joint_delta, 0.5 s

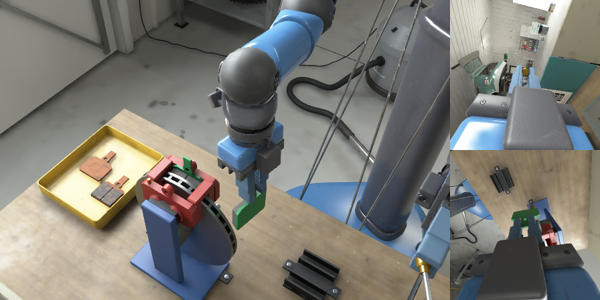R joints -36 51 61 5 -110 -65, 571 162 1099, -2 8 -100, 97 22 0, 17. L joints 30 -9 134 14 -36 -101, 514 431 1227, 93 37 0, 0 0 -100, 14. Torso joints 774. Base. Camera 860 550 1727, -35 -57 -74, -85 52 0

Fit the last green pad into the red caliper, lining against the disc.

R525537486488491687483 L500499501501501500486 B500500500
